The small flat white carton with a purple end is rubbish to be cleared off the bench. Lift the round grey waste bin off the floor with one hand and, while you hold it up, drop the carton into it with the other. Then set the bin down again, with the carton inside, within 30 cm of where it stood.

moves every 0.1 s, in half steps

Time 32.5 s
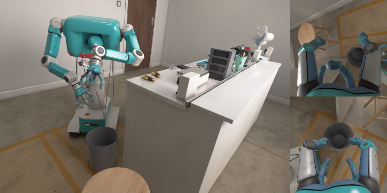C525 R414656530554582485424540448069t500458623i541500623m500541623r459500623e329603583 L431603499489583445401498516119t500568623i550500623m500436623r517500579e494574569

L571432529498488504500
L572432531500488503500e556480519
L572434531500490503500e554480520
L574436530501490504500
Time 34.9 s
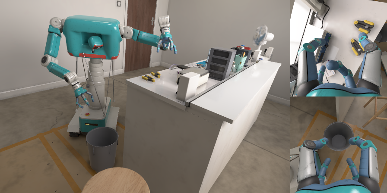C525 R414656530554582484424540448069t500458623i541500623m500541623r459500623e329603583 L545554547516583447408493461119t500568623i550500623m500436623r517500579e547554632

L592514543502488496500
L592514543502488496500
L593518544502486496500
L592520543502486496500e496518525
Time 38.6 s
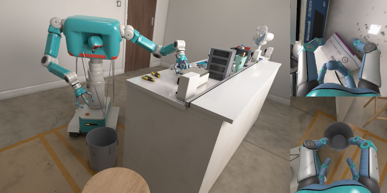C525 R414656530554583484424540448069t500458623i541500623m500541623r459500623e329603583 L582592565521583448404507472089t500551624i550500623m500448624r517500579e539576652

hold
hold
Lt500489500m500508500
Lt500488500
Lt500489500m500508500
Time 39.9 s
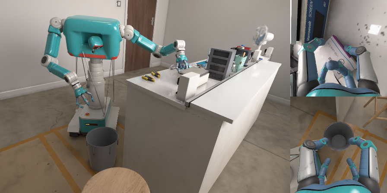C525 R414656530554582484424540448069t500458623i541500623m500541623r459500623e329603583 L582591565521582448404507472057t500527625i550500623m500456625r517500579e539576652

Lt500485494
Lt500485493
L499494501500502503500
L496476501501508507500e509488489
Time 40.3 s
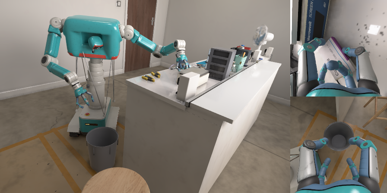C525 R414656530554582484424540448069t500458623i541500623m500541623r459500623e329603583 L581590565519583448404506474057t500521622i550500623m500451625r517500579e540575652

L489456500502516511500e516474479
L475438496505522517500e522458474
L457428489506526521500e524450467
L437430479505528523500e520456460
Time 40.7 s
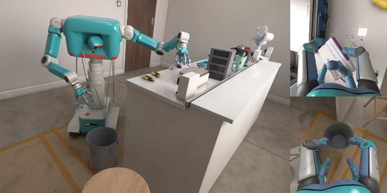C525 R414656530554582484424540448069t500458623i541500623m500541623r459500623e329603583 L574576563499586449401493491057t500521622i550500623m500451625r517500579e544568647

L425438472505526520500e517456465
L418448467504522519500e516448477
L414458463502520517500e511460474
L409468461502518514500e506478465
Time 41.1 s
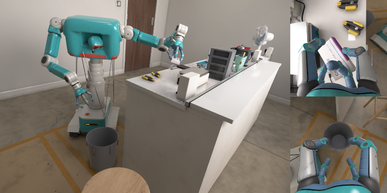C525 R414656530554582484424540448069t500458623i541500623m500541623r459500623e329603583 L555565556479586454402480507057t500521622i550500623m500451625r517500579e547558640

L407474458502516511500e503484459
L405480457501514510500
L405484457500512508500
L405492457498510507500
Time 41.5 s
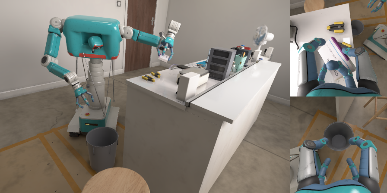C525 R414656530554583484424540448069t500458623i541500623m500541623r459500623e329603583 L533561546469585458405473517057t500521622i550500623m500450625r517500579e547555631

L404494455497508506500
L404500455498508504500
L404504455498508504500e489504444
L405508457497506503500e485510440
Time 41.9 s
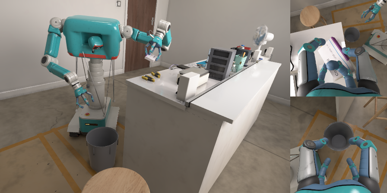C525 R414656530554583484424540448069t500458623i541500623m500541623r459500623e329603583 L512561536464584459407471522057t500521622i550500623m500450625r517500579e546554620

L407512456496504501500e481510438
L405516457497504500500e477512434
L404520455497504500500e471516431
L407524456496504498500e466520431
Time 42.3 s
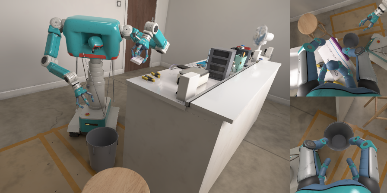C525 R414656530554583485424540448069t500458623i541500623m500541623r459500623e329603583 L491565526463583459408472526057t500521622i550500623m500450625r517500579e541557606

L408526457496502496500e460520431
L408532457496500496500
L408536457496500496500
L411540460496500496500
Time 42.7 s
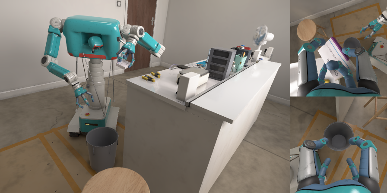C525 R414656530554583484424540448069t500458623i541500623m500541623r459500623e329603583 L470572516466583457407476527057t500521622i550500623m500450625r517500579e531561591

L414544460496500493500
L415550459496500493500
L417554460496498493500
L419558463495498491500
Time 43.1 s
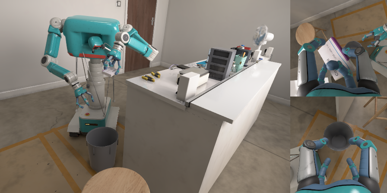C525 R414656530554583484424540448069t500458623i541500623m500541623r459500623e329603583 L454582508470584455406481527057t500521622i550500623m500450625r517500579e518566579

L421560465495498491500e431528464
L425566466496498490500e429530468
L429570468496496490500
L432576468495496488500
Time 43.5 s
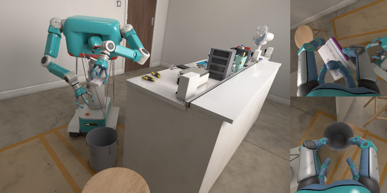C525 R414656530554583485424540448069t500458623i541500623m500541623r459500623e329603583 L435598499478585451404490525057t500521622i550500623m500450625r517500579e502572571

L436578469495496488500
L439582472496496490500
L447578475495498491500
L461564484496498493500
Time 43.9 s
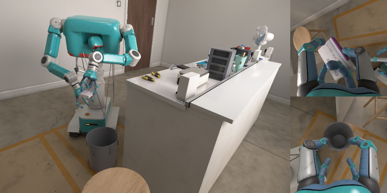C525 R414656530554583484424540448069t500458623i541500623m500541623r459500623e329603583 L423615493486584448403498523057t500521622i550500623m500450625r517500579e487576568

L476544492497498494500
L489520497
hold
hold
hold
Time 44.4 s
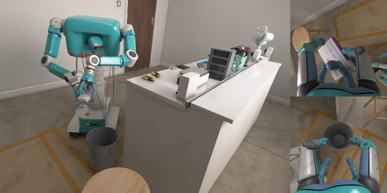C525 R414656530554582484424540448069t500458623i541500623m500541623r459500623e329603583 L421619492488584448403500523057t500521622i550500623m500450625r517500579e482577567

hold
R501504501 L501504501
R500512503e507514507 L500512500e503504497
R500524503e511534515 L499524501e506510492
